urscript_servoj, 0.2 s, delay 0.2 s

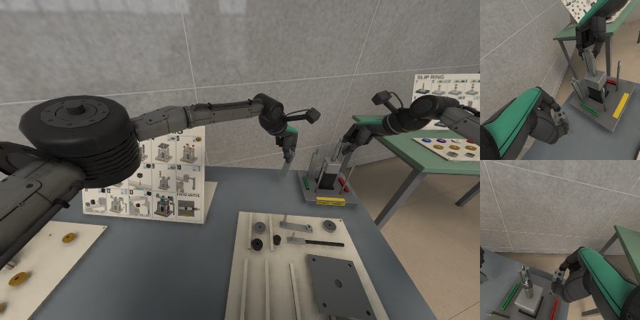R joints 91 50 -62 68 84 -61 23, 711 -291 916, 1 40 -92, 100 -4 -1, 6, tips 16 32 124, 16 62 125, 6 45 63, -10 43 56, -22 42 51. L joints 116 6 -105 59 98 -47 30, 671 -104 902, -7 -16 -98, -88 47 -1, 7, tips 16 -31 124, 16 -60 125, 6 -45 63, -11 -43 56, -22 -41 51. Torso joints 154. Base. Head 6 21. Camera 203 10 1209, 81 10 -57, 10 -99 -3
servoj([1.5837, 0.8740, -1.0848, 1.1830, 1.4737, -1.0655, 0.3968]) # right
rq_move(239) # right
set_thumb([0.016, 0.032, 0.124]) # right
set_index([0.016, 0.062, 0.125]) # right
set_middle([0.006, 0.045, 0.063]) # right
set_ring([-0.010, 0.043, 0.056]) # right
set_little([-0.022, 0.042, 0.051]) # right
servoj([2.0217, 0.1059, -1.8301, 1.0289, 1.7174, -0.8140, 0.5212]) # left
rq_move(236) # left
set_thumb([0.016, -0.031, 0.124]) # left
set_index([0.016, -0.060, 0.125]) # left
set_middle([0.006, -0.045, 0.063]) # left
set_ring([-0.011, -0.043, 0.056]) # left
set_little([-0.022, -0.041, 0.051]) # left
set_torso([0.154])
set_base([0.000, 0.000, 0.0000])
set_head([0.1073, 0.3618])

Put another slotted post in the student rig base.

servoj([1.5055, 0.8790, -1.0842, 1.1905, 1.4644, -0.9915, 0.3828]) # right
rq_move(255) # right
set_thumb([0.019, 0.047, 0.119]) # right
set_index([0.018, 0.047, 0.120]) # right
set_little([-0.021, 0.042, 0.051]) # right
servoj([2.0228, 0.1070, -1.8304, 1.0311, 1.7168, -0.8139, 0.5227]) # left
rq_move(255) # left
set_thumb([0.017, -0.046, 0.119]) # left
set_index([0.019, -0.046, 0.120]) # left
set_little([-0.021, -0.041, 0.051]) # left
set_base([0.000, 0.000, -0.0001])
